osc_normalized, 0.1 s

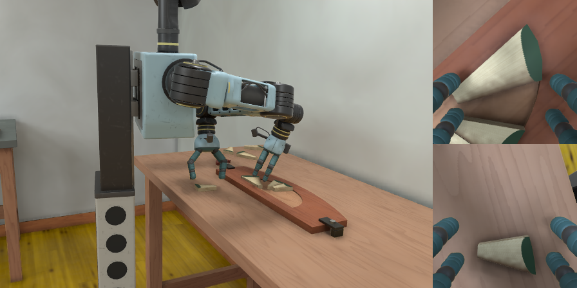R 190 34 56, -4 -34 -94, -99 11 0, 80, tips 19 -48 131, 19 48 131, -19 48 131, -19 -48 131. L 383 33 59, -29 18 -94, 53 85 -1, 78, tips 19 47 131, 19 -47 131, -19 -48 131, -19 48 131. Base. Camera -138 -1192 453, 27 94 -22, 96 -27 3

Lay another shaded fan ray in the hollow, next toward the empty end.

[-0.002, 0.007, -0.034, 0.000, 0.000, 0.000, -0.42, 0.000, 0.000, 0.000, 0.000, 0.000, 0.000, 0.000, 0.000, 0.000, 0.000, 0.000, 0.000, 0.023, -0.016, -0.002, 0.041, 0.057, 0.000, -0.39, 0.000, 0.000, 0.000, 0.000, 0.000, 0.000, 0.000, 0.000, 0.000, 0.000, 0.000, 0.000, 0.000, 0.000, 0.000]
